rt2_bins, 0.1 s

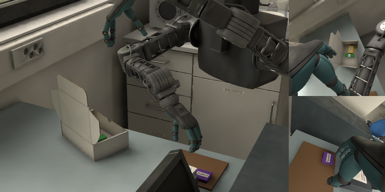R 461 201 119, 0 -1 -100, -13 99 0, 67, tips 15 6 124, 21 88 125, 4 87 126, -13 88 121. L 520 -30 434, -20 26 -95, -58 75 33, 96, tips 15 12 123, 21 -106 124, 4 -106 125, -12 -107 122. Base. Camera 1294 1048 859, -55 -71 -43, -79 62 -1

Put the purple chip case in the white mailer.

0 123 142 122 128 129 143 78 128 128 128 128 128 128 128 128 128 128 128 128 128 128 128 128 128 128 0 128 128 128 128 128 128 128 128 128 128 128 128 128 128 128
